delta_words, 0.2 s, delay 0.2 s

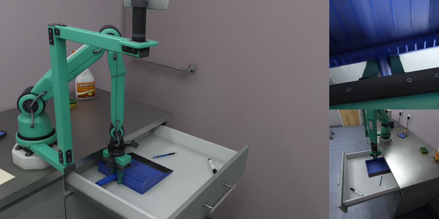R -151 736 1050, 0 100 0, 81 0 -59, 22. Camera 758, 2 38 93, 100 -5 0

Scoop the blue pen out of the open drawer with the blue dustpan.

R right 19 up 1 away 26 tipright 1 close 22
